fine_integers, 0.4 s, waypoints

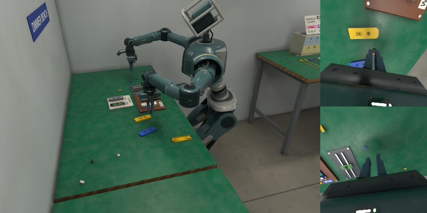R 525 -279 890, 0 -1 -100, 28 -96 1, 17. L 349 285 870, 1 1 -100, -97 -24 -1, 8. Base. Camera 248 1426 1560, 4 -86 -50, -100 -3 -2
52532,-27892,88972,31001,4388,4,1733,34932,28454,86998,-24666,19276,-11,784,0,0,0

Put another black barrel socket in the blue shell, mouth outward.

52534,-27896,88973,31008,4388,0,1733,39003,17303,86931,-29368,11109,-87,0,-4,-1,-2
